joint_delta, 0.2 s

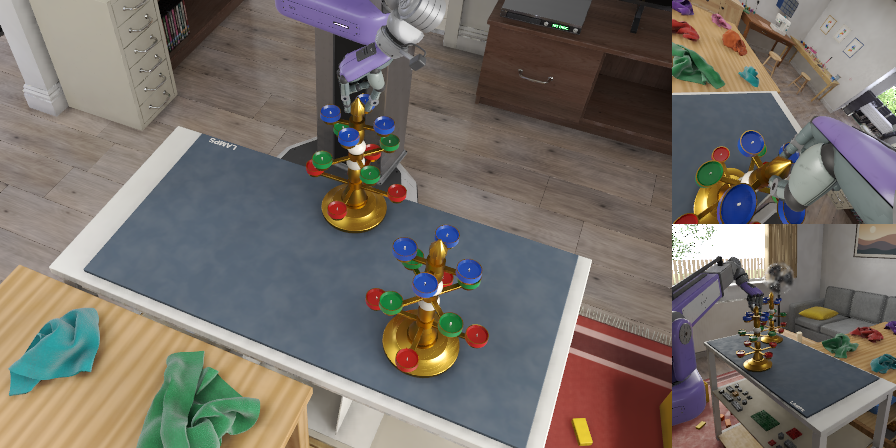R joints -50 102 124 -38 -107 94, 512 373 312, 1 1 -100, 59 -81 0, 6, tips 14 28 121, 15 66 123, 7 32 71, -8 28 65, -17 31 56. Torso joints 686. Base. Camera 1416 890 1163, -55 -35 -76, -53 85 0

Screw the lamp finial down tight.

R501499506500482517494t502516495i502483496m500500499r500500498l500500501 B500500500
